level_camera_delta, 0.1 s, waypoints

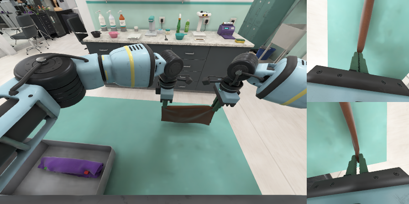R 284 381 334, 0 100 5, 9 -5 99, 9. L 55 381 353, 0 100 3, -9 3 -100, 2. Base. Head 0 46. Camera 1347, 0 72 70, 100 0 0

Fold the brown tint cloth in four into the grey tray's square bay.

R499493498500500500499 L499494498500500500501 B500500500 E498500
